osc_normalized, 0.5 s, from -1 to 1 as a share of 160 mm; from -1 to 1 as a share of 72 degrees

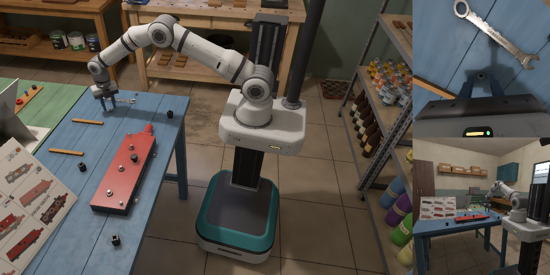R 70 -688 31, 0 0 -100, -71 71 0, 36. Base. Camera 1042 67 898, -70 -19 -68, -27 96 1

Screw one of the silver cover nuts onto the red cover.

[-0.001, 0.000, -0.079, 0.000, 0.000, 0.000, 0.35, 0.000, 0.000, 0.000]
